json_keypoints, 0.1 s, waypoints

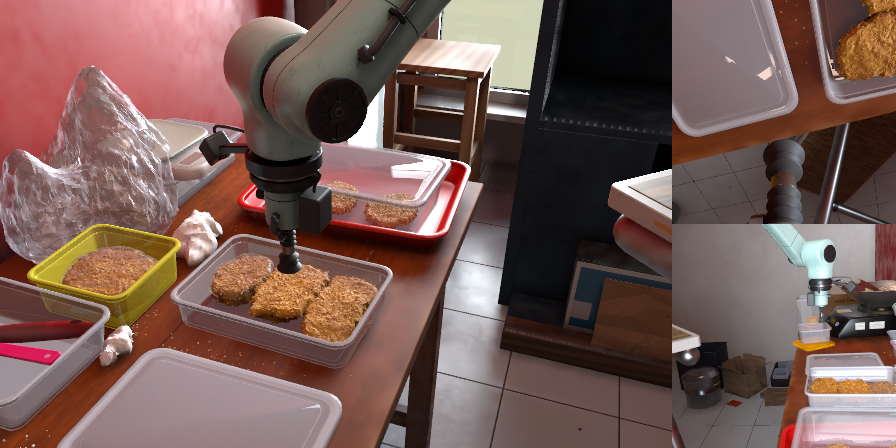R 406 601 173, 0 0 -100, 67 -74 0, 40. Camera -104 776 534, 79 -35 -50, -41 -91 0
{"arm": {"points": [406.6, 601.0, 293.2, 386.3, 622.9, 173.2, 426.6, 578.4, 173.2]}}

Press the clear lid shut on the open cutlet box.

{"arm": {"points": [399.3, 660.2, 250.0, 375.0, 678.1, 130.0, 423.2, 642.4, 129.9]}}
